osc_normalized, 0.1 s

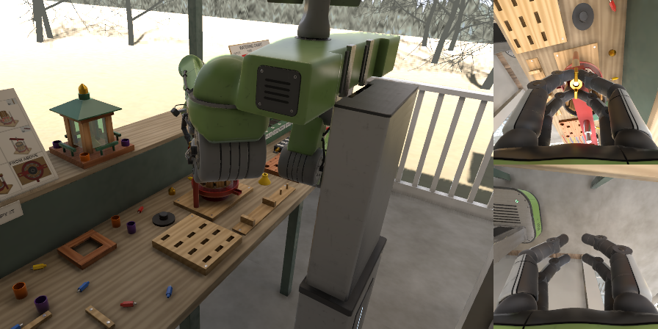R 113 -583 114, 0 -1 -100, 10 -99 1, 19, tips 19 -18 146, 18 17 146, -18 18 147, -18 -17 147. L 526 -224 297, 0 0 -100, 97 -24 0, 0, tips 19 8 146, 18 -7 146, -18 -7 146, -18 9 146. Base. Camera -246 657 785, 47 -76 -44, -84 -55 5

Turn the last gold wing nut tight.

[0.000, 0.000, 0.000, 0.000, 0.000, 0.000, 0.70, 0.000, 0.000, 0.000, 0.000, 0.000, 0.000, 0.000, 0.000, 0.000, 0.000, 0.000, 0.000, 0.000, 0.000, 0.000, 0.002, -0.006, -0.139, 1.00, 0.000, 0.000, 0.000, 0.000, 0.000, 0.000, 0.000, 0.000, 0.000, 0.000, 0.000, 0.000, 0.000, 0.000, 0.000]
